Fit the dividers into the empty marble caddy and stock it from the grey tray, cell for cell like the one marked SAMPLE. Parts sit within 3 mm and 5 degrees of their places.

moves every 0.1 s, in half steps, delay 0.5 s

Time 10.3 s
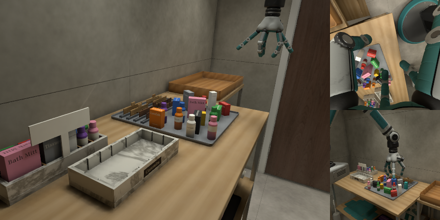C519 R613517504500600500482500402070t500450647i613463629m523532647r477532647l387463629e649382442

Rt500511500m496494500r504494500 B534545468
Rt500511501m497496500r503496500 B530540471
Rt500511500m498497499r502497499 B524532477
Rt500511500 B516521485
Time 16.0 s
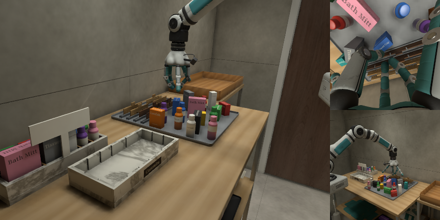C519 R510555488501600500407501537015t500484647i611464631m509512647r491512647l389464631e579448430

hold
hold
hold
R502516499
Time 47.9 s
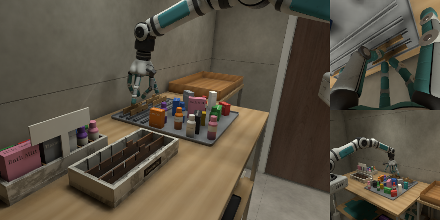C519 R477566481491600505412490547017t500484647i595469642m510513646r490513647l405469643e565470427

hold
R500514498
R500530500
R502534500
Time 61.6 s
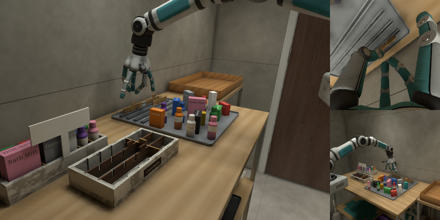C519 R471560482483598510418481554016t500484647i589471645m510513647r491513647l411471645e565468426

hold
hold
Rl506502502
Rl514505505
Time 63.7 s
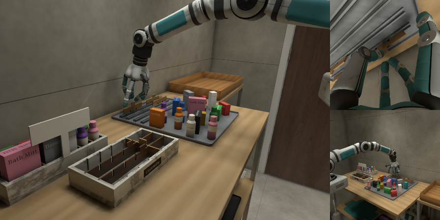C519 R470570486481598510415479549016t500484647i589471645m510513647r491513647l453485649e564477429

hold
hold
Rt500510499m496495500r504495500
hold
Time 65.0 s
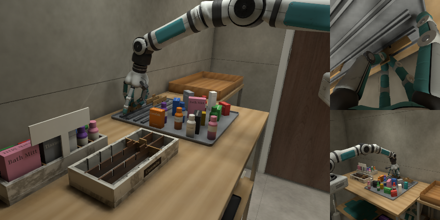C519 R469576487482598510415479549003t500492647i589471645m507508648r494508647l457486647e563481429

hold
R502484499
R502470499
R502452500
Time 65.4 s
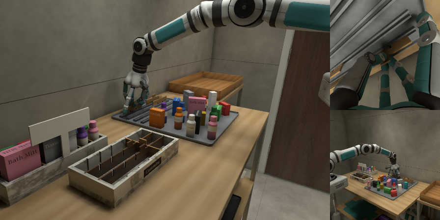C519 R469576487482598510415479549002t500493646i589471645m507508648r494508647l457486647e563481429

R504448499
R504464499t500502499m497496497r503497498
Rt500503499m495494495r505494496
R502498500t500505498m493493494r507492494
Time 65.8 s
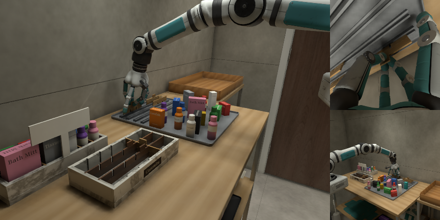C519 R469573487481598510415479549002t500492646i589471645m506508647r494508647l457486647e563479429

Rt500508497m495495496
Rt500510495m496497498r504497497
R502498499t500512494m497498498r505497497
R503494486498504500500t500512493m495496497r507494496
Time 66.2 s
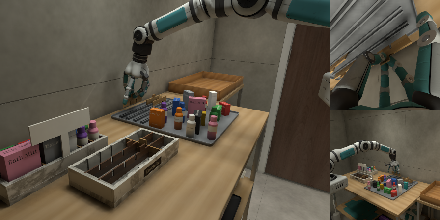C519 R470566486481598510415479549003t500491647i589471645m506507647r494507647l457486647e564474428

R505488464496510501500t500512492m493492494r509492494
R506480436491518502500t500511491m491490492r508491493
R508474411485526502500t500510491r508489492
R508468395481534503500t500509492
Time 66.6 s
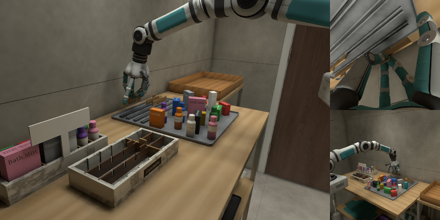C519 R469566487482598510415479549003t500493647i589471645m507508648r494508647l457486647e564475428

R510466387477540502500
R511466383473546501500
R512466381471548501500
R510466381471548499500
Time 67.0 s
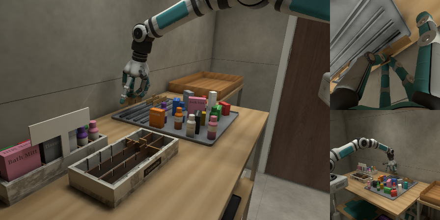C519 R470563474481598506423482561002t500493645i589471645m506508647r494508647l457486647e565464423

R509466383470550496500
R509466383468550494500
R511466383469550492500
R511466383469548492500
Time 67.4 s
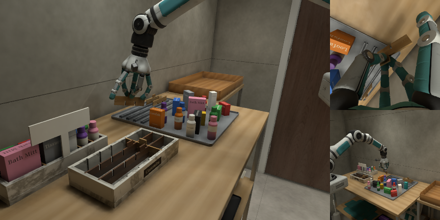C519 R472556448480598494448494585002t500492644i589471645m506507647r494507647l457486647e568449414

R509466383469548490500
R509466383470546488500
R509466383470542488500
R511478383472540487500
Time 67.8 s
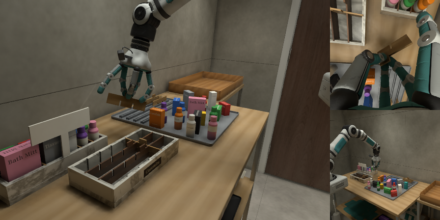C519 R474549421479596481484516597002t500492644i589471645m506507647r494507647l457486647e572439405

R511496383474536487500
R508526403480528489500
R508564438487518493500
R505584470493508496500
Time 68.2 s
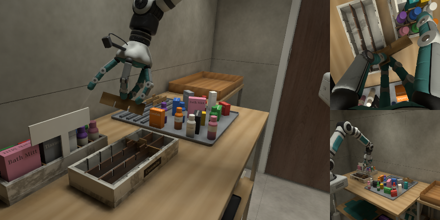C519 R476541395477592468520536591002t500492644i589471645m506507647r494507647l457486647e576433396

R502580492
R502562500
R504544501500500502500
R504526501
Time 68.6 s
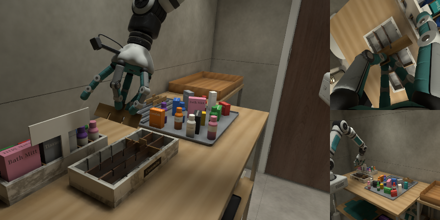C519 R477548374477589461542545579002t500492644i589471645m506507647r494507647l457486647e575433390

hold
hold
hold
hold
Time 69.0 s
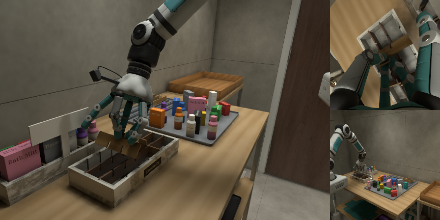C519 R477562373477589459543546577002t500492644i589471645m506507647r494507647l457486647e569440390

R502504499517500490500
R502508499536500478500
R500506500534500482500
R501504502518500494500
R505502505504498499500
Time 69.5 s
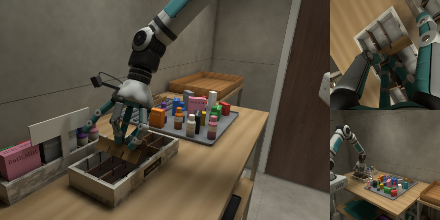C519 R477564373477589459543547578002t500492644i589471645m506507647r494507647l457486647e568441390

R505500503
R503502503499500498500
R503502503
R503500505499502498500
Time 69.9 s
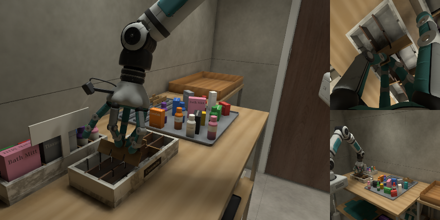C519 R477566373487597477547526585002t500492644i589471645m506507647r494507647l457486647e566442385

hold
R502498499505502495500
R500498494518502488500
R497496489527500484500
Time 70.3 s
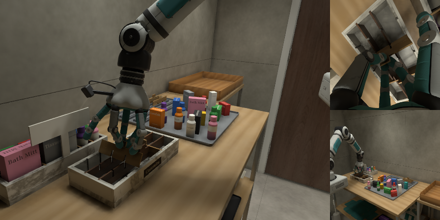C519 R478567373489597478546525585002t500492644i589471645m506508647r494507647l457486647e566443385

R495496486529500485500
R493498486529500483500
R491500485532500481500
R493502488529500485500
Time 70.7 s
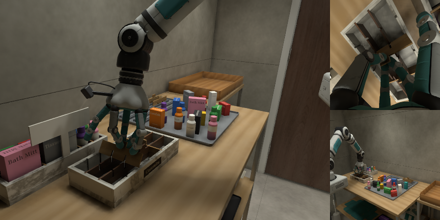C519 R478567374492598481548521585002t500492644i589471645m506508647r494507647l457486647e565445383

R497502489521500489500
R500500494512500493500
hold
hold
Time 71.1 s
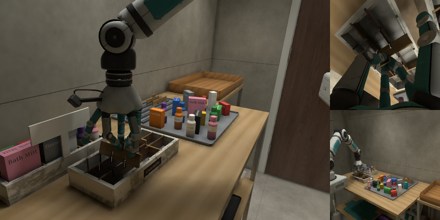C519 R476567371505600502550496587002t500493644i589471645m506508647r494507647l457486647e560452376

hold
R502502500
R502506500
R502508500502500500500
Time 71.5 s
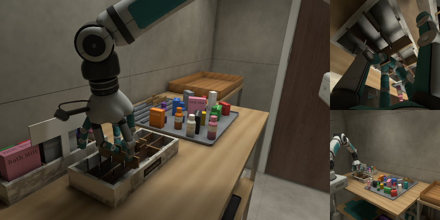C519 R475567369513598516549480585002t500493644i589471645m506508647r494507647l457486647e557458372

R502506500
R504502501503500505500
R504500501502500507500
R504498501497500497500
